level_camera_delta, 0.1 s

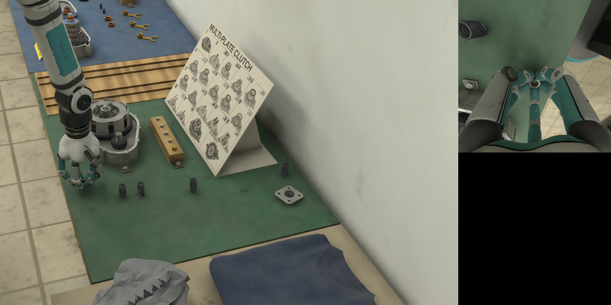R -321 1030 1288, 0 100 -1, -94 0 34, 15, tips 0 -15 146, 15 -5 146, 9 13 146, -9 13 145, -14 -5 145. Base. Camera 1859, 3 58 81, 100 -6 0

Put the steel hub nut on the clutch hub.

R503478525500494500485t500509496i487506492m494487492r507490494l511504494
